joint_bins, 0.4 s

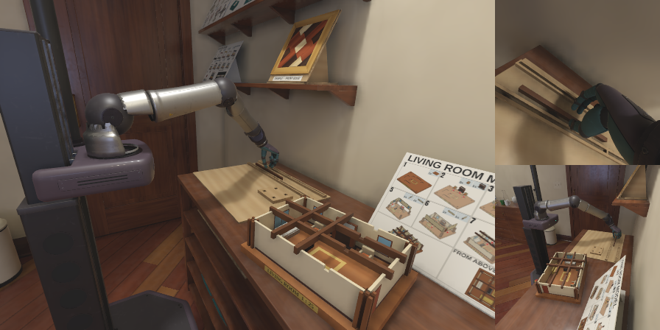R joints -5 80 40 52 94 -38 -113, 754 240 50, 0 0 -100, 100 0 0, 17, tips 15 31 125, 24 63 125, 6 63 126, -10 40 66, -22 39 60. Torso joints 695. Base. Camera 71 -766 460, 46 83 -32, 88 -48 2

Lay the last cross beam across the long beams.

127 131 127 126 127 130 129 0 128 134 128 128 122 128 128 122 128 128 128 128 128 128 128 128 128 128 128
